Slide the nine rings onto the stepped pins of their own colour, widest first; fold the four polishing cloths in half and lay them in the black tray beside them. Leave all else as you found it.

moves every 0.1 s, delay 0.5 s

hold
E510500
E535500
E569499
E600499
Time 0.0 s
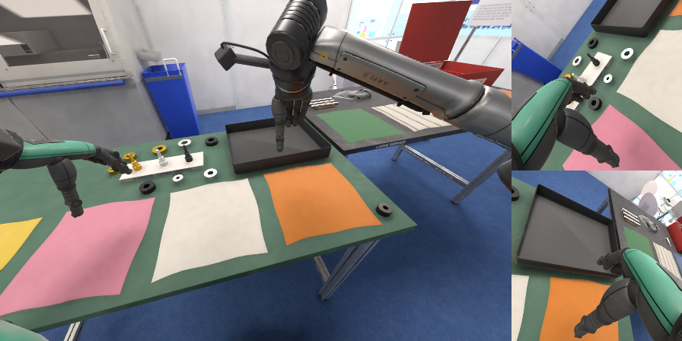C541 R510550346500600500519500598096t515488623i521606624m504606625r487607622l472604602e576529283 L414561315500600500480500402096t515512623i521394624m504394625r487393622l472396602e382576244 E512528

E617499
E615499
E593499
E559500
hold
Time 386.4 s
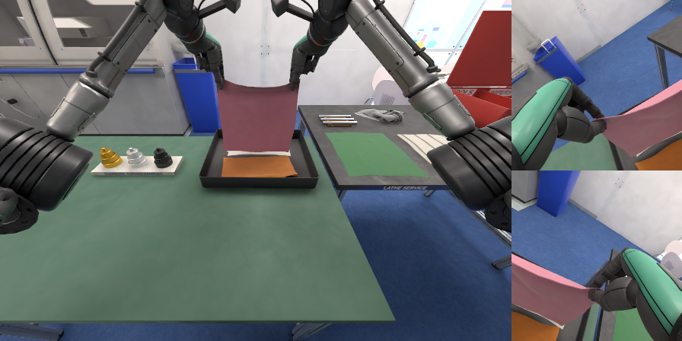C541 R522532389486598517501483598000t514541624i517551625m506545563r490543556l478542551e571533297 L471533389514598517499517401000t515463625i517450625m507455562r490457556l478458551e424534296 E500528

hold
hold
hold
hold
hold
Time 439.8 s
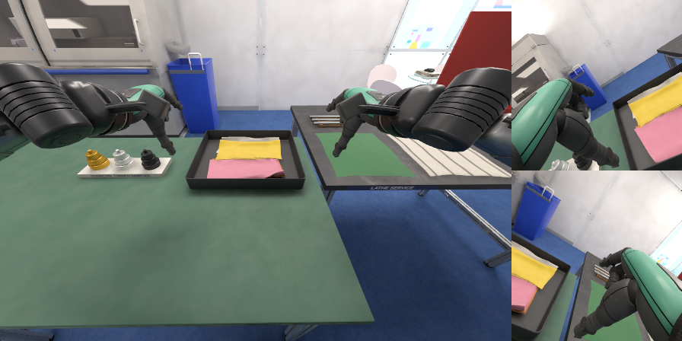C541 R540545344489586550500450586072t515488623i515606624m506544574r490540566l478539559e616549260 L450545344510586550500550413072t515512623i515395624m506457574r490460566l479461560e378548257 E500528

hold
hold
hold
hold
hold
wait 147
done
